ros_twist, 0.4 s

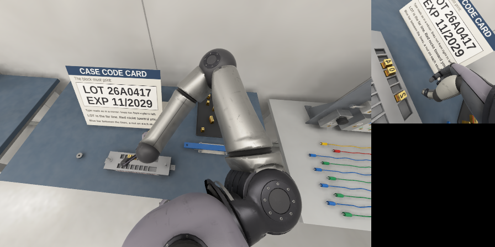R 377 23 84, 1 5 -100, 99 -16 0, 11, tips 13 22 105, 13 56 105, 6 36 62, -8 34 55. Base. Head -25 59. Camera 112 -29 645, 46 -21 -86, -42 -91 0

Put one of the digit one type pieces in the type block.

twist: {linear: {x: -0.003, y: -0.245, z: 0.000}, angular: {x: 0.18, y: 0.06, z: 1.30}}
gripper: {position: 0.012}
thumb: {thumb_x: 0.000, thumb_y: 0.000, thumb_z: 0.000}
index: {index_x: 0.000, index_y: 0.000, index_z: 0.000}
middle: {middle_x: 0.000, middle_y: 0.000, middle_z: 0.000}
ring: {ring_x: 0.000, ring_y: 0.000, ring_z: 0.000}
cmd_vel: {linear: {x: 0.000, y: 0.000}, angular: {z: 0.000}}
head: {pan: 0.00, tilt: 0.00}
